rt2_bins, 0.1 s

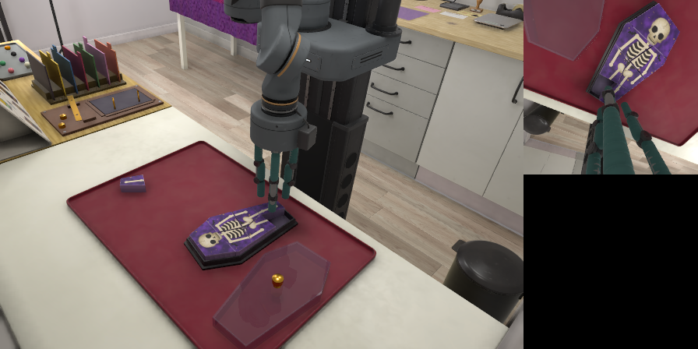R 406 268 57, 0 0 -100, 96 -29 0, 44. Camera 874 706 585, -56 -57 -60, -73 68 4

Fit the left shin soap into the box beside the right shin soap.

0 133 120 130 128 128 125 157
